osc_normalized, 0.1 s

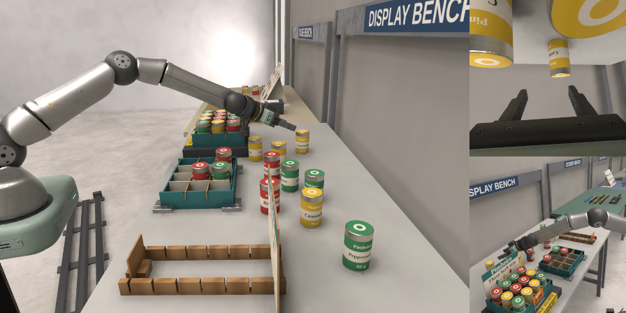R 873 205 131, 89 7 -46, -8 100 0, 70. Base. Camera 467 -835 449, 18 91 -36, 98 -21 -5

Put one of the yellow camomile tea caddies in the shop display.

[0.095, 0.055, -0.008, -0.002, -0.027, 0.041, -0.26, 0.000, 0.000, 0.000]
